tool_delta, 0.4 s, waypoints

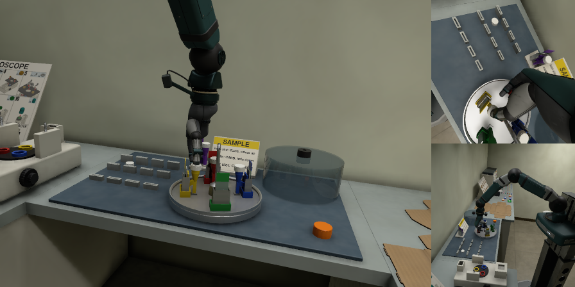R -31 227 661, 6 79 -61, -10 61 79, 21, tips 14 19 125, 15 67 125, 6 43 74. Base. Camera 313, 2 26 97, 100 -7 0

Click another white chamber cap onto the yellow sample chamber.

R516484470495494497479t506534490i500503500m500500500 B500500500
